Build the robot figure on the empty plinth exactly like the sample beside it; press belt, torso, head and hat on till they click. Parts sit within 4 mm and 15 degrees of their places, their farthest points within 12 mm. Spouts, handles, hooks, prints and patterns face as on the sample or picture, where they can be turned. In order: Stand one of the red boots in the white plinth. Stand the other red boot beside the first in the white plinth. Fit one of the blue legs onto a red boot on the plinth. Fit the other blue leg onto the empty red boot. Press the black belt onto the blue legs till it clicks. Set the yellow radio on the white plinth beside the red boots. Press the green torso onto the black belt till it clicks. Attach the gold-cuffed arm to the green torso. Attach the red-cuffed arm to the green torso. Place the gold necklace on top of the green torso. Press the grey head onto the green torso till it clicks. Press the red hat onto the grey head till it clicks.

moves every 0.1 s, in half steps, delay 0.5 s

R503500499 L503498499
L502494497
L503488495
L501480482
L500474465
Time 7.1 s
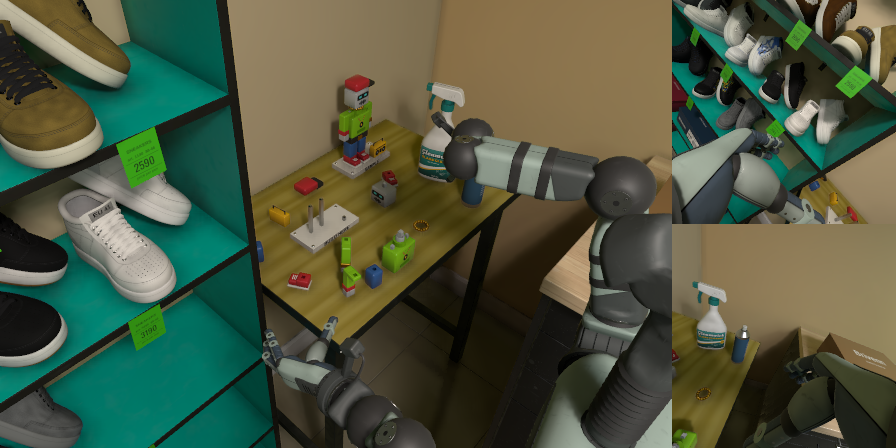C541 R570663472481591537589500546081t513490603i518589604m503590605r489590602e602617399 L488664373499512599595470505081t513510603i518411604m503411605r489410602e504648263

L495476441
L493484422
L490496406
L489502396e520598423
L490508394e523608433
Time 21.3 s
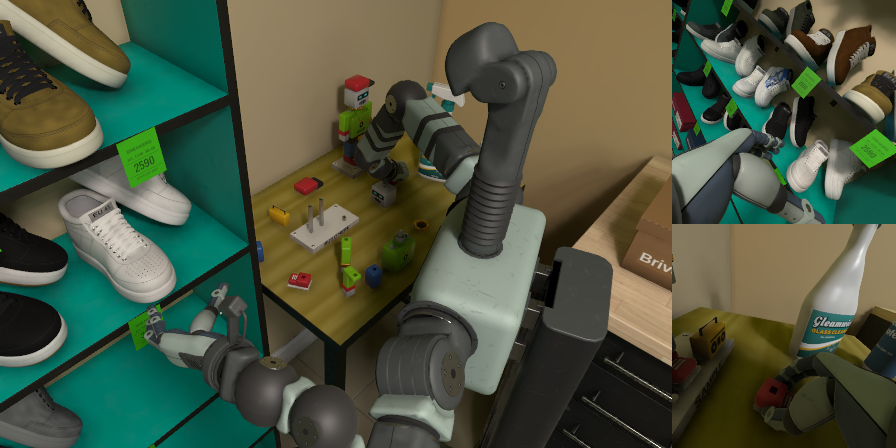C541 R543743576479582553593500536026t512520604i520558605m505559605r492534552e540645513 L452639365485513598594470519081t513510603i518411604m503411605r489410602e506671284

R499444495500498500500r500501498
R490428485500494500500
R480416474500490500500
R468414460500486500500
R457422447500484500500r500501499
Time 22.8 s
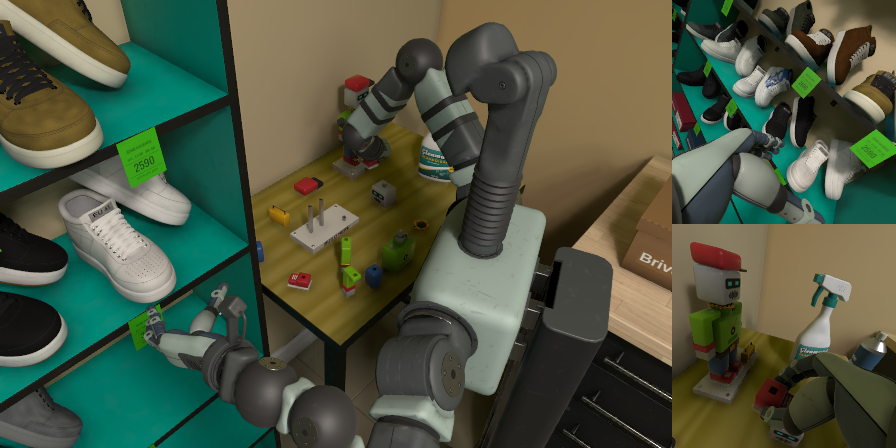C541 R518707547467582546581500559026t513519604i520558606m505558605r492536547e539613491 L452639365485513598594470519081t513510603i518411604m503411605r489410602e506671284

R451522446500490500500
R466526459499492502500
R481524477
R490516489
R499508497
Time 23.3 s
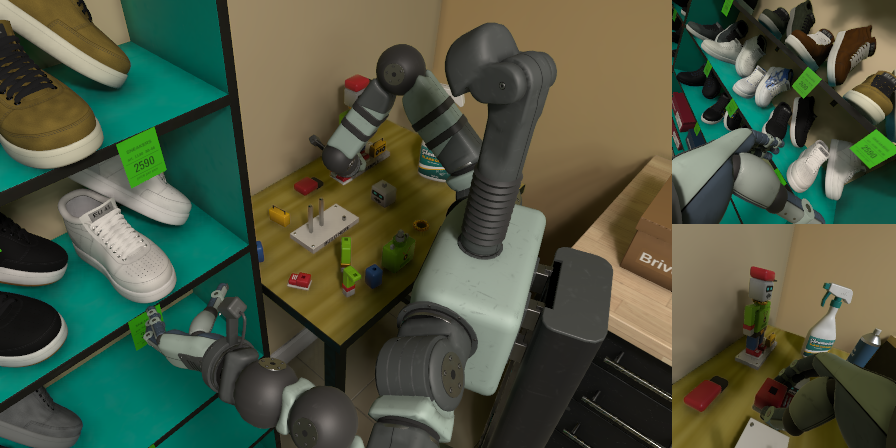C541 R501708528461582542573500569026t513519604i520558606m505558605r492536547e528613478 L452639365484513598594470519081t513510603i518411604m503411605r489410602e506671284

hold
hold
hold
hold
hold
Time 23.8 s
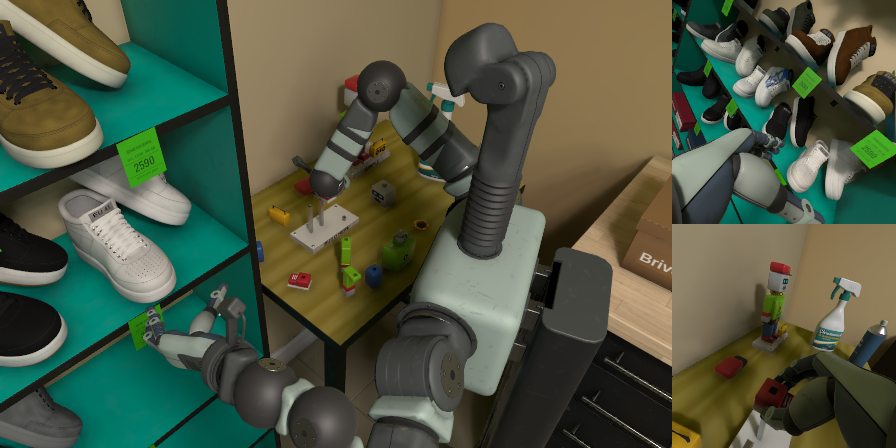C541 R494713520459582539569500572026t513519604i520558606m505558605r492536547e522617475 L452639365485513598594470519081t513510603i518411604m503411605r489410602e506671284

R503500502
R505500503
hold
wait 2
R502500501498502499500
R501504503
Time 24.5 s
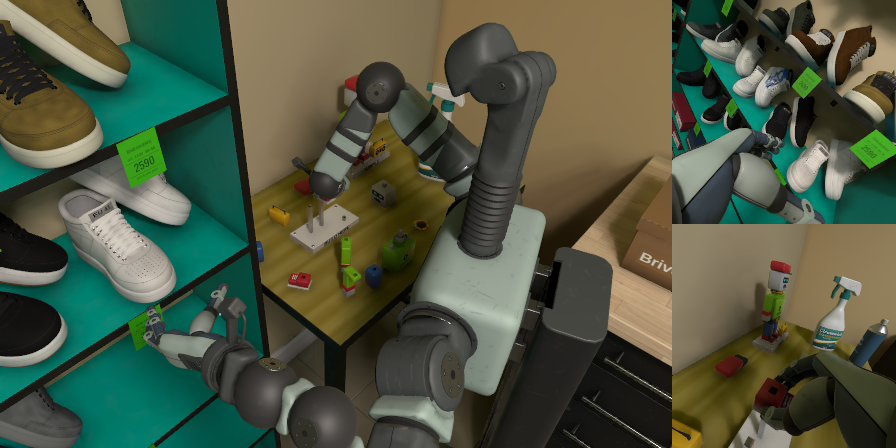C541 R494713520459582539569500572026t513519604i520558606m505558605r492536547e522617475 L452639365485513598594470519081t513510603i518411604m503411605r489410602e506671284

R499508502498502499500
R502508501
R502508501500502500500
R504508500
R504508500
R504508500
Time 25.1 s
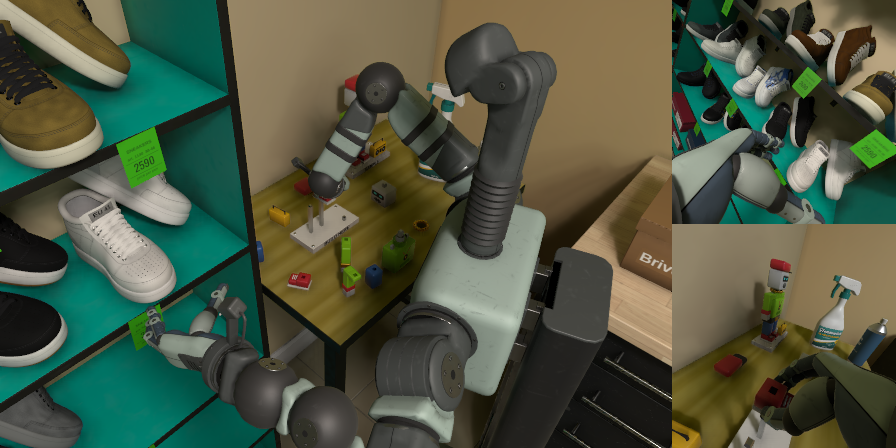C541 R494714521460583539570500571026t513519604i520558606m505558605r492536547e522618475 L452639365485513598594470519081t513510603i518411604m503411605r489410602e506671284

R502506501
hold
hold
hold
R503508502
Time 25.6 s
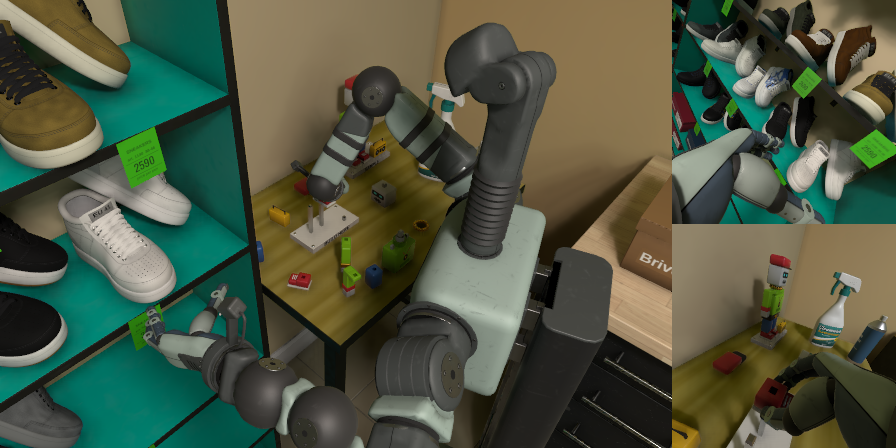C541 R494717520461583540571500570026t513519604i520558606m505558605r492536547e520620475 L452639365485513598594470519081t513510603i518411604m503411605r489410602e506671284

R503516502
R502530501
R502540501
R502548501
R502548501
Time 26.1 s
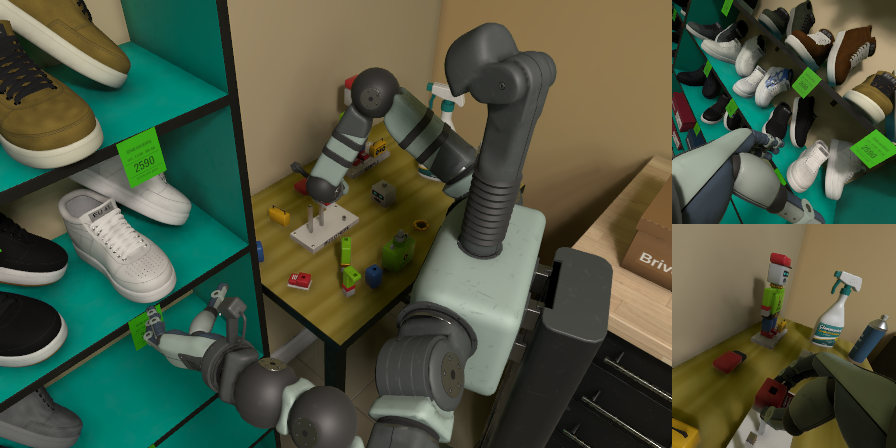C541 R494718521460583540571500570026t513519604i520558606m505558605r492536547e520621475 L452639365485513598594470519081t513510603i518411604m503411605r489410602e506671284

R502548501
R503546499
R502540501
R503530502
R503520502
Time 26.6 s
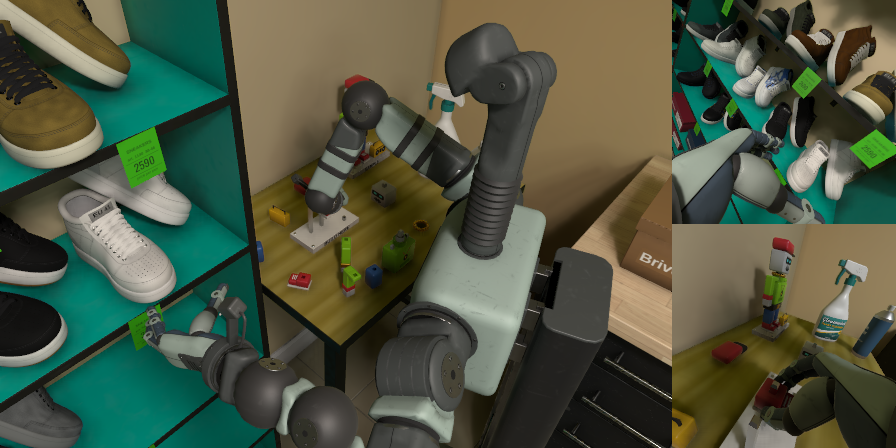C541 R494728521461583540571500570026t513519604i520558605m505558605r492536547e515629476 L452639365485513598594470519081t513510603i518411604m503411605r489410602e506671284

R502512501
R502506501
R502502501
hold
hold
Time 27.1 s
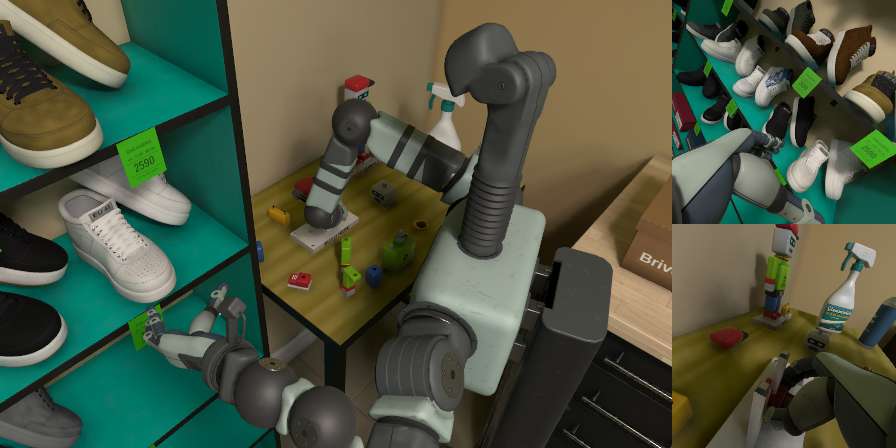C541 R494738521461583540571500570026t513519604i520558606m505558605r492536547e511638477 L452639365485513598594470519081t513510603i518411604m503411605r489410602e506671284

Rt502509498i499495499m500496499
Rt499500500i500499500m500499500
Rt500499500i500501500m500501500
hold
Rt500499500i500501500m500501500
Ri500501500m500502500
Rt500496500i500505500m500505500
Ri500506500r500499504
Rt500498500i500504500
Rr500499504
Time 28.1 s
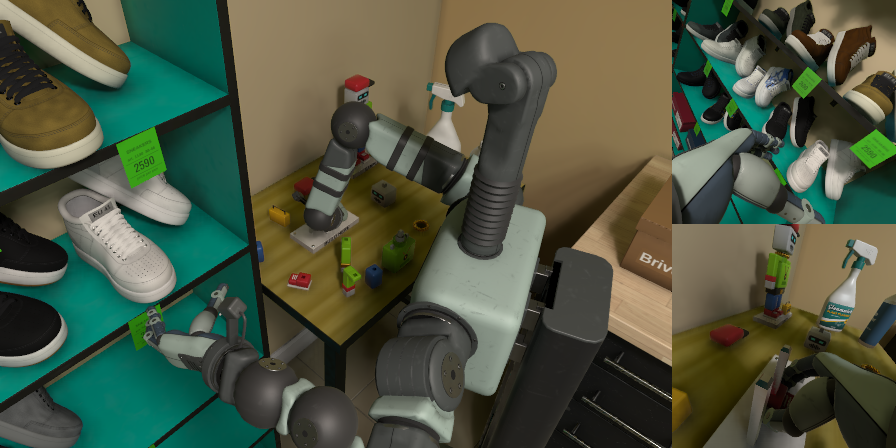C541 R494739521461583540571500570031t513516605i520559606m505560605r492536547e511638477 L452639365485513598594470519081t513510603i518411604m503411605r489410602e506671284

Rt500501500r500499505
hold
Rr500499504
hold
hold
R506492497t500497500i500503500m500503500
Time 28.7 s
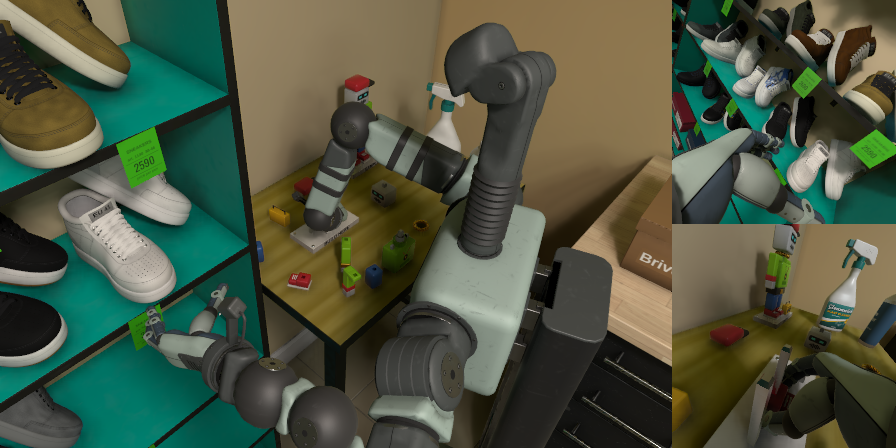C541 R494739521461583540571500570038t512514605i520565606m505564605r492535552e511638477 L452639365485513598594470519081t513510603i518411604m503411605r489410602e506671284

R511484493t500493500i500506500m500506500
R518470485t500490500i500509500m500509500
R522458474t500490500i500509500m500509500
R514452453
R501458431500498500500
R491472429498488499500
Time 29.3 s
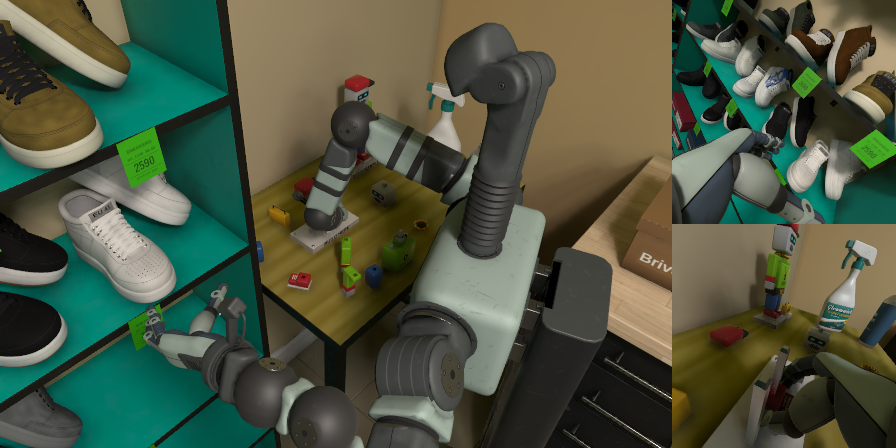C541 R495737520461583540571500570042t512512605i520567606m505567606r492534555e511637477 L452639365485513598594470519081t513510603i518411604m503411605r489410602e506671284

R485486442499478497500
R487496462499470497500
R493500477497464498500
R496498484497462498500e507490504
R495498485498462496500
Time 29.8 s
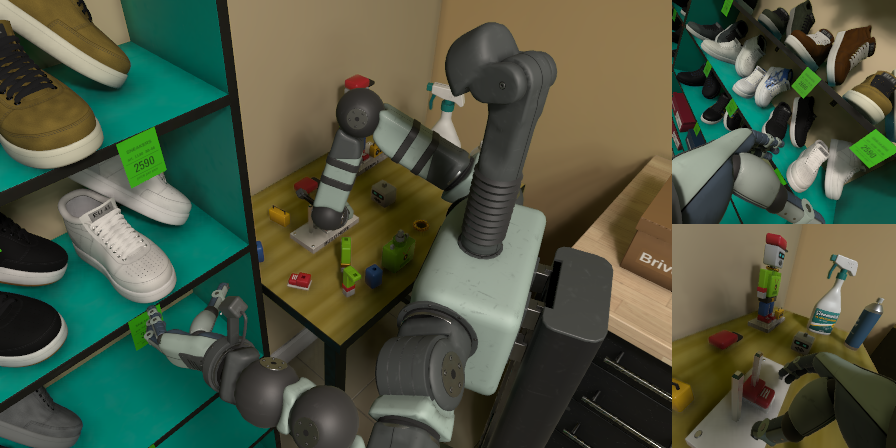C541 R496727506459583538568500573061t512502605i520576606m505576605r492534555e513627469 L452639365485512598594470519081t513510603i518411604m503411605r489410602e506671284

R494500483498462496500
R494500483499462497500
R493500484499462497500
R493500484499462497500
R495500485499462497500
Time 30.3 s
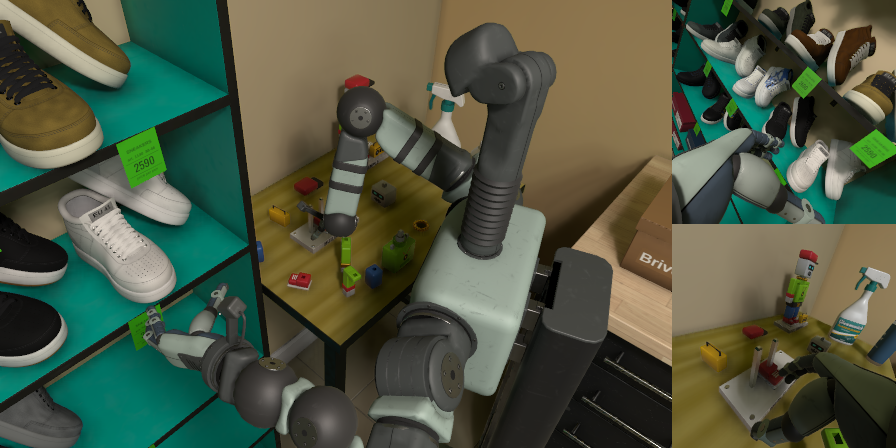C541 R493726498451585520539500592061t512502605i520576606m505576605r492534555e514624466 L452639365485513598594470519081t513510603i518411604m503411605r489410602e506671284

R495502485499462495500
R493502484499462495500
R493502484499462497500
R493502484501462498500
R491504483500462496500
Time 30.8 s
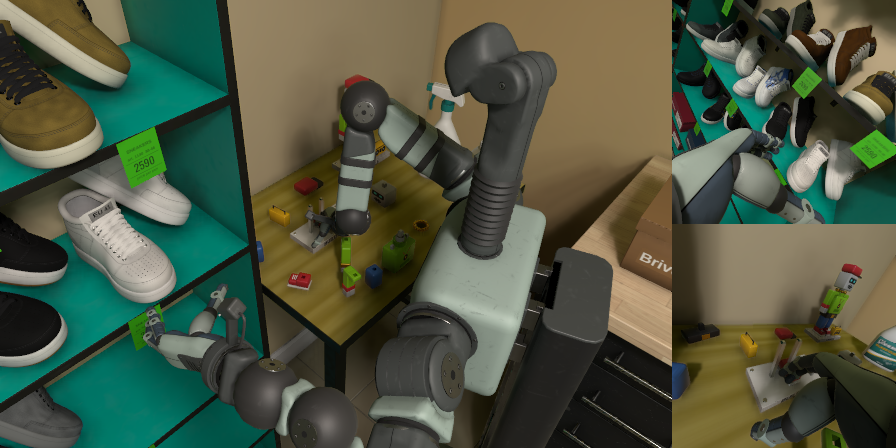C541 R490726493450586504508500600061t512502605i520576606m505576605r492534555e516622468 L452639365485513598594470519081t513510603i518411604m503411605r489410602e506671284

R492504482500462496500
R494504483500462496500
R494506483500462496500
R491504483502460497500
R491504483502460497500
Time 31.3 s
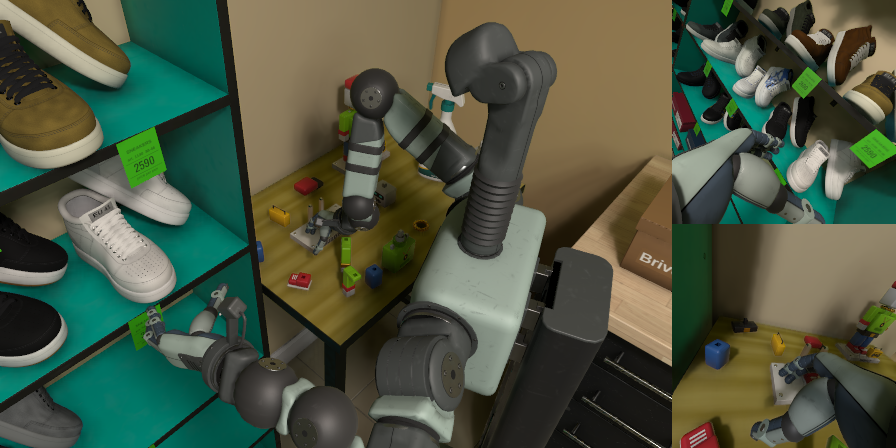C541 R488727488455588487474500596061t512502605i520576606m505576605r492534555e521621479 L452639365485513598594470519081t513510603i518411604m503411605r489410602e506671284

R491504483502460497500
R490506482501460498500
R491506481503460499500
R492508482504460498500
R493510484504460498500
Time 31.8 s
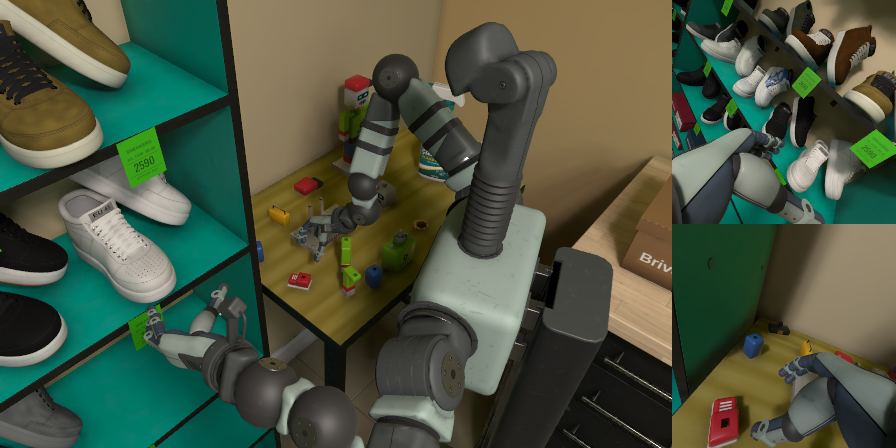C541 R485729483464590474443501582061t512502605i520576606m505576605r492534555e533622496 L452639365485513598594470519081t513510603i518411604m503411605r489410602e506671284

R491510483504462498500
R491512483504462498500
R493512484503462499500
R495514485503464499500
R497516489503476499500
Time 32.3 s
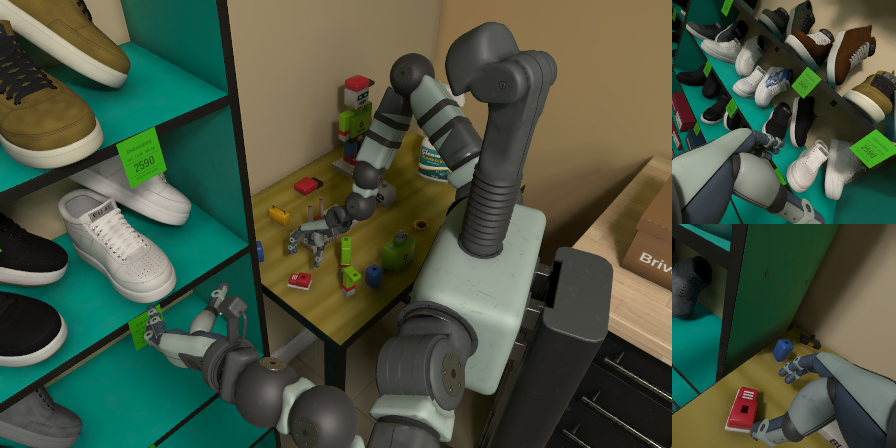C541 R483731478477591466418500557061t512502605i520576606m505576605r492534555e541627506 L452639365485513598594470519081t513510603i518411604m503411605r489410602e506671284

R500514493500486500500
R500508496
R503502499500498500500
hold
hold
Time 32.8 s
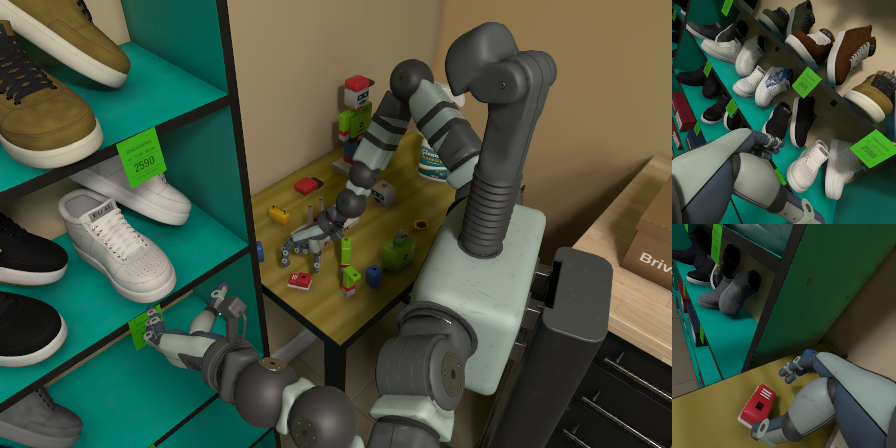C541 R481735474489593464404500529061t512502605i520576606m505576605r492534555e540631507 L452639365485513598594470519081t513510603i518411604m503411605r489410602e506671284

R502506501
R500514500
R499526497e488526505
R499532495e485532505
R500528496
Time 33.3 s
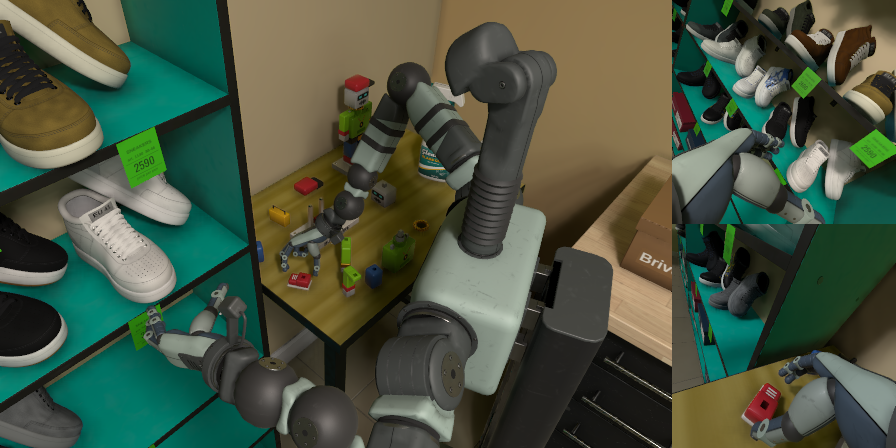C541 R481736473490592463404500526061t512502605i520576606m505576605r492534555e540632508 L452639365485513598594470519081t513510603i518411604m503411605r489410602e506671284

R500518496
R502508497
R503502499
hold
hold
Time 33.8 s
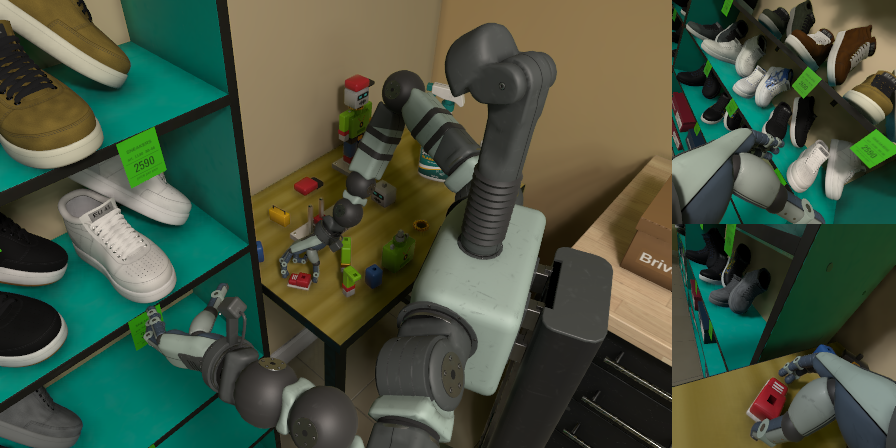C541 R480742472490593463404500526061t512502605i520576606m505576605r492534555e537638508 L452639365485513598594470519081t513510603i518411604m503411605r489410602e506671284

Rt500501500m500498500
Rt500505500i500497500m500495500
hold
Rm500495500
Rt500504500i500497500m500495500
Rt500504500i500497500m500495500
Rt500499500i500497500m500500499
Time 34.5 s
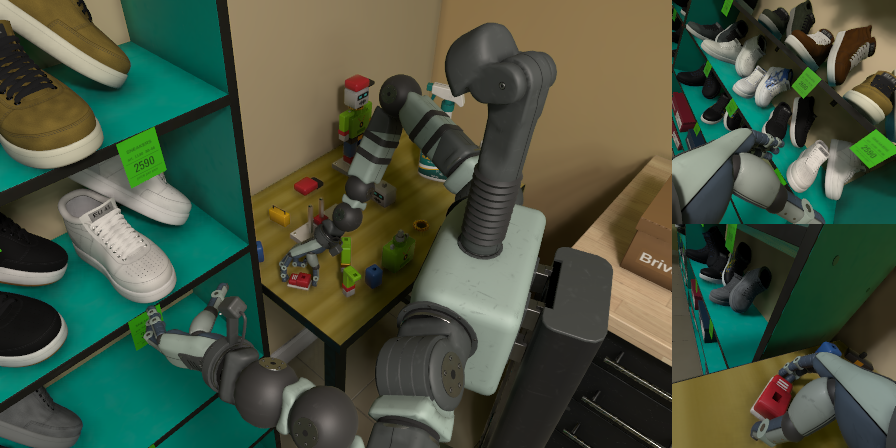C541 R480744472490593463404500526059t512503605i520575606m505574606r492534555e536640508 L452639365485513598594470519081t513510603i518411604m503411605r489410602e506671284

Ri500496500
Rm500501500
Ri500496500
Ri500495500
Rt500501500i500500499m500499500
Rt500509500i500498499m500496499r500500499
Rt501516499i499495499m500493499r500500497
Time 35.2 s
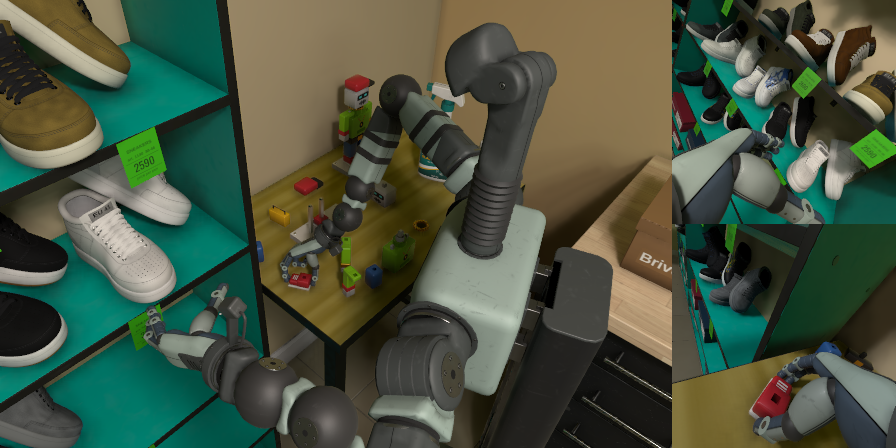C541 R480744472490593463404500526052t513506605i520569606m505571605r492534555e536640508 L452639365485513598594470519081t513510603i518411604m503411605r489410602e506671284

Rt501519498i499492499m500492498
Rt501517498i499491499
Rt501518498i499489499m500490498r500500498
Rr500500498
Rr500500498
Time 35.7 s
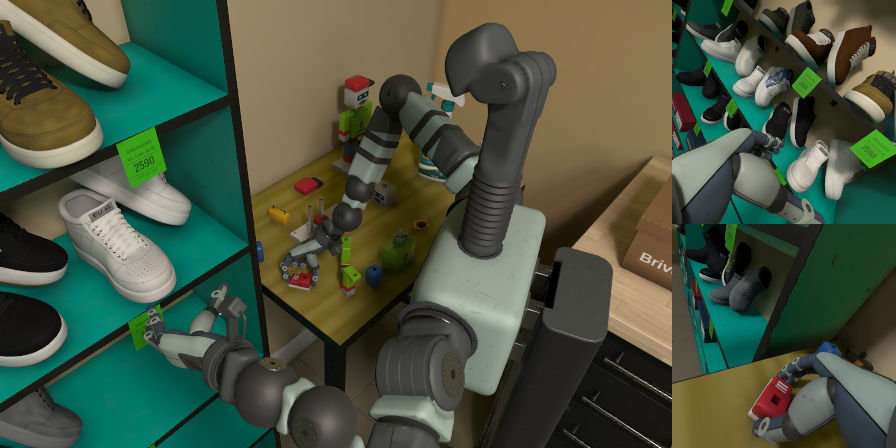C541 R480744472490593463404500527049t512507605i520568605m505570605r492534555e536640508 L452639365485513598594470519081t513510603i518411604m503411605r489410602e506671284

R503498499r500500498
R503490499
R503480502r500501498
R503468506500492500500
R503462511500484500500
R504464514500474500500m499492499r500501498
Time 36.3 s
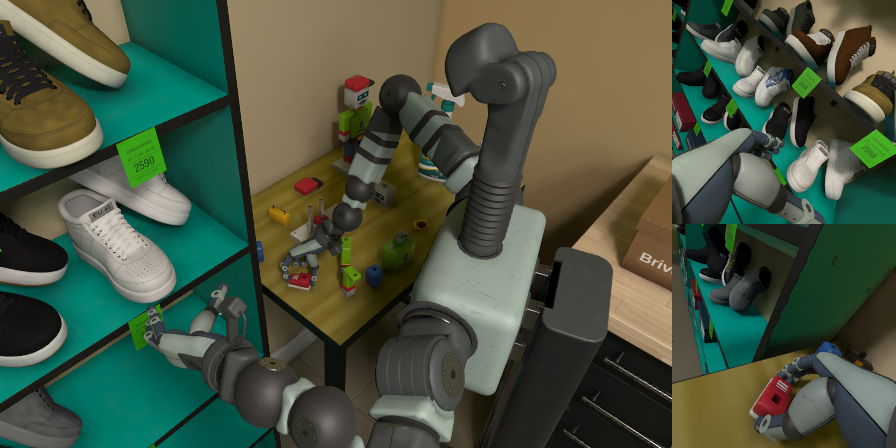C541 R480743472490593463404500527047t512508605i520567605m506568605r492534550e536640508 L452639365485513598594470519081t513510603i518411604m503411605r489410602e506671284

R504470516500466500500
R503476518500462500500
R502478517500460500500
R504480516500460500500
R503480515500460500500
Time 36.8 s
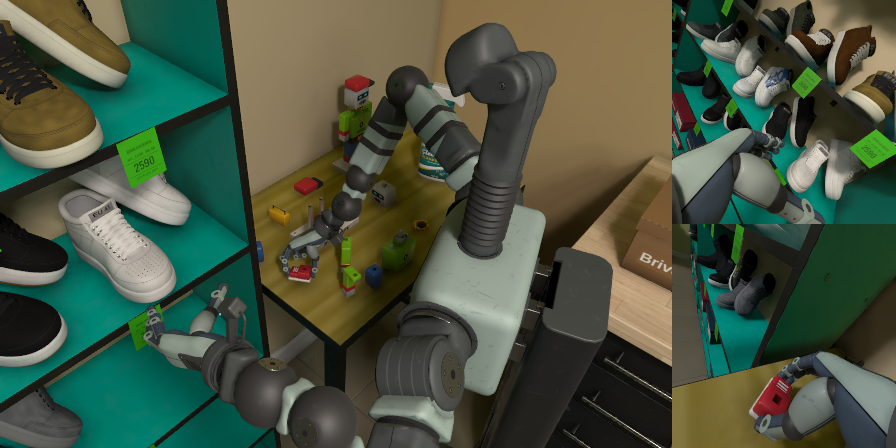C541 R480736474494593462401500516047t512508605i520567605m506568605r492535548e541633509 L452639365485513598594470519081t513510603i518411604m503411605r489410602e506671284

R504482516500462500500
R504482516500462500500
R504482516500462500500
R504482516500462500500
R504484516500460500500
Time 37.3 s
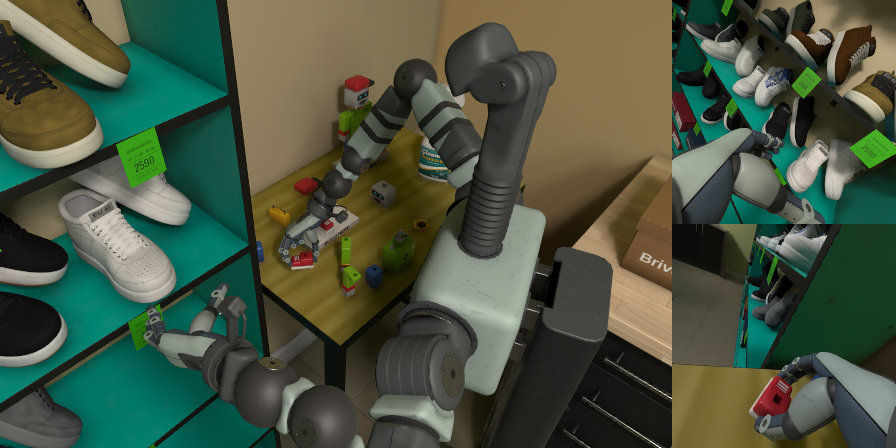C541 R481730478509593463403500476047t512508605i519567605m505568605r492535547e543631509 L452639365485513598594470519081t513510603i518411604m503411605r489410602e506671284

R504484516500462500500
R504484516498462499500
R504484516498462499500
R504484516500462500500
R506484517500462500500
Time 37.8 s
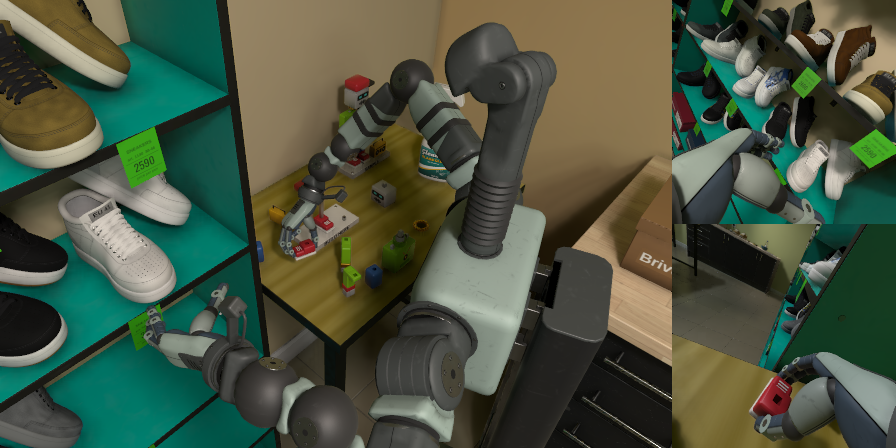C541 R482726483520593468415500447047t512508605i519567605m505568605r492535547e540631507 L452639365485513598594470519081t513510603i518411604m503411605r489410602e506671284

R506484517500462500500
R505484519500460500500
R505486519500462500500
R506486517500462500500
R506486517500462500500
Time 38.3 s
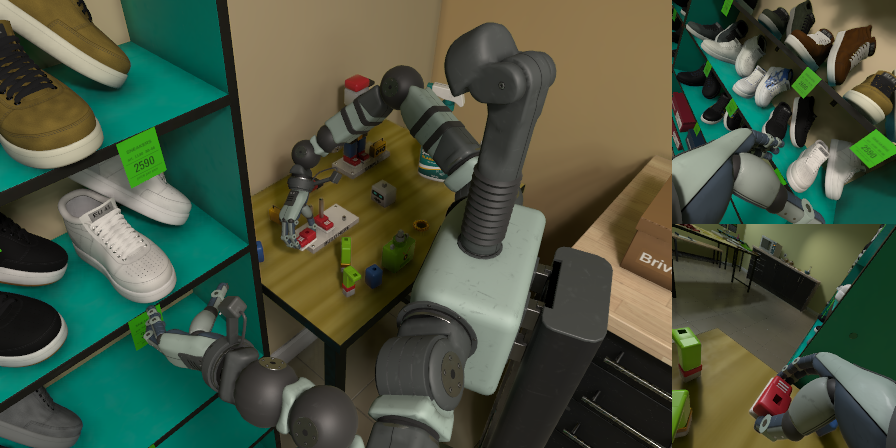C541 R483722488530593477439500421047t512508605i519567605m505568605r492535547e535634505 L452639365485513598594470519081t513510603i518411604m503411605r489410602e506671284

R504486516500462500500
R506486517500462500500
R508486518500460500500
R508488518500460500500
R506488517500462500500
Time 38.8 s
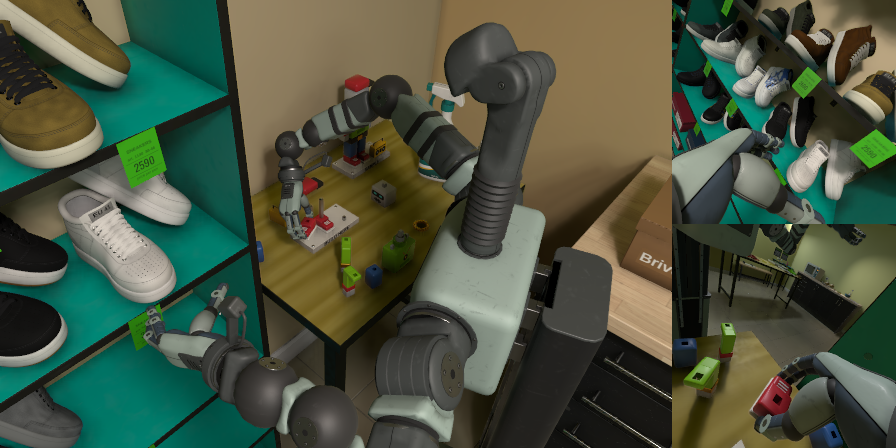C541 R484719493536593489470500404047t512508605i519567605m505568605r492535547e529638503 L452639365485513598594470519081t513510603i518411604m503411605r489410602e506671284

R505488519500462500500
R507488520500462500500
R509488519500462500500
R509488519500462500500
R507490520500462500500
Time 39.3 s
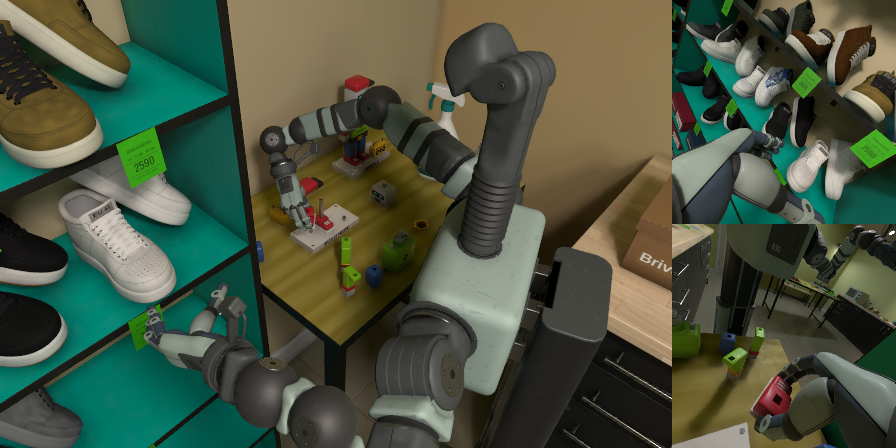C541 R485716498537593502506500400047t512508605i519567605m505568605r492535547e524643500 L452639365485513598594470519081t513510603i518411604m503411605r489410602e506671284

R508492521500462500500
R508492521500460500500e483498478
R510494522502462501500e480492474
R510498522502464501500e482494475
R509504524500466500500e484502479
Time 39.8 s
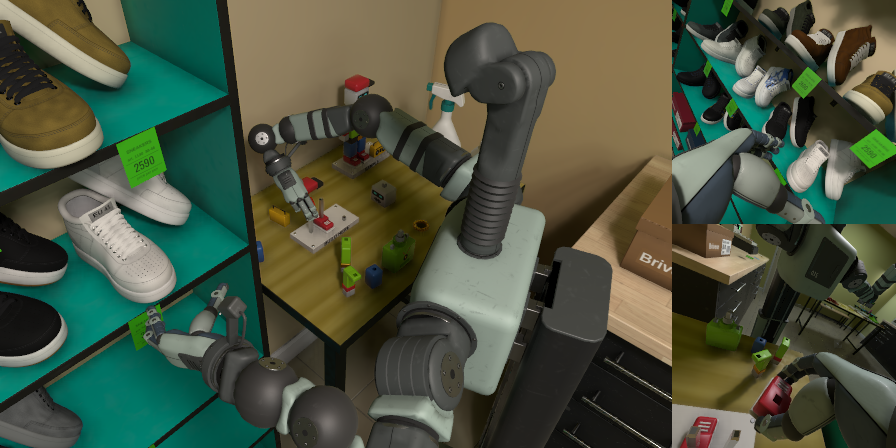C541 R486713504534593515540500408047t512508605i519567605m505568605r492535547e520646496 L452639365485513598594470519081t513510603i518411604m503411605r489410602e506671284

R508510521501478498500
R506514513500490500500
R505510508
hold
hold
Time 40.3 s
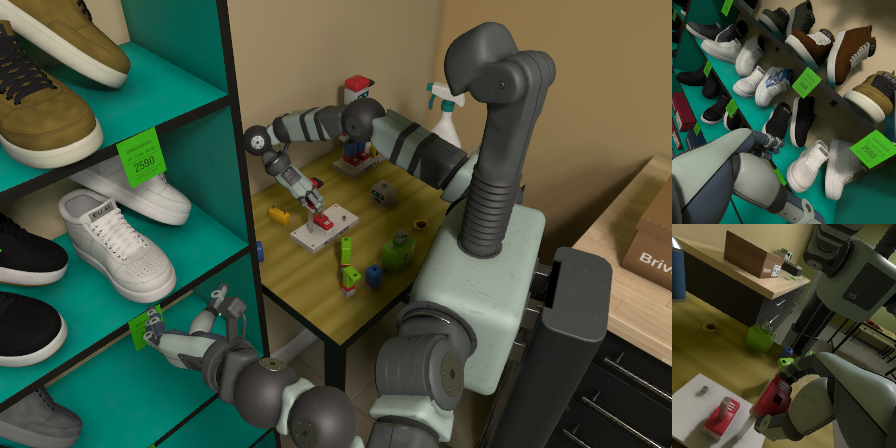C541 R487713511526593526570500429047t512508605i519567605m505568605r492535547e516644491 L452639365485513598594470519081t513510603i518411604m503411605r489410602e506671284

hold
hold
hold
R504500500499500502500
R504502500495498504500
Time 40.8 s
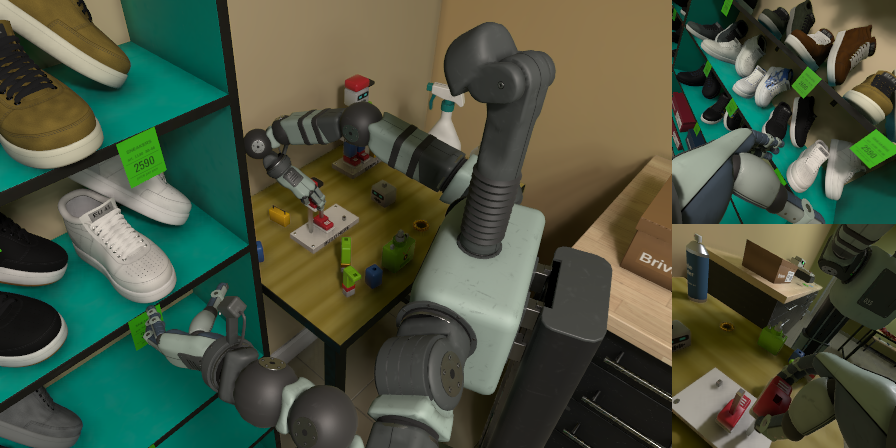C541 R487715512526593527572500430047t512508605i519567605m505568605r492535547e515646490 L452639365485513598594470519081t513510603i518411604m503411605r489410602e506671284

R504502500491498507500
R507504500490498508500
R507506500493498508500
R504508500
R504508500
R504508500
R503508499
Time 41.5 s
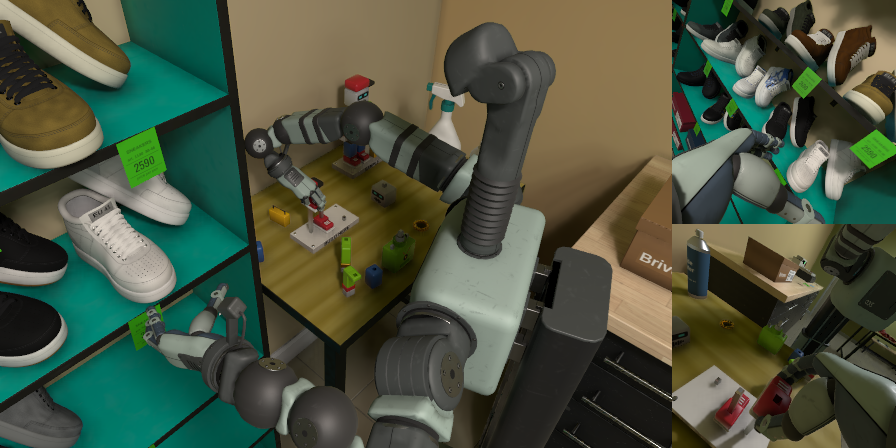C541 R487715512523595523572499431047t512508605i519567605m505568605r492535547e516645492 L452639365485513598594470519081t513510603i518411604m503411605r489410602e506671284

R502506501
R504504500
R504502500t500518498i500490499r500501500
hold
hold
